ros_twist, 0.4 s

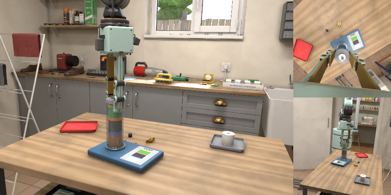R 714 -188 1032, 0 0 -100, 27 -96 0, 57. Base. Camera 689 -975 1220, 16 96 -21, 99 -16 3

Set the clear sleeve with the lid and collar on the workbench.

twist: {linear: {x: 0.000, y: 0.000, z: 0.016}, angular: {x: 0.00, y: 0.00, z: 0.00}}
gripper: {position: 0.051}
cmd_vel: {linear: {x: 0.000, y: 0.000}, angular: {z: 0.000}}
